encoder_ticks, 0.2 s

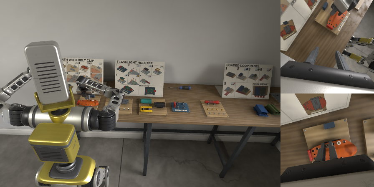R joints 75 6 -76 84 -123 95 70, 497 33 43, 29 1 -96, 2 -100 0, 12. L joints 63 64 -43 114 -83 91 -22, 418 234 145, 16 -39 -91, -93 -36 0, 54. Torso joints 383. Base. Camera -570 -392 916, 80 0 -60, 3 -100 4
2900,2120,1186,2998,651,3128,2847,12,2760,2777,1555,3340,1108,3087,1793,54,383,0,0,2048

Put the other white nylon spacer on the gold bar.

2896,2120,1183,2997,647,3123,2847,9,2760,2777,1555,3340,1108,3087,1793,54,383,0,0,2048
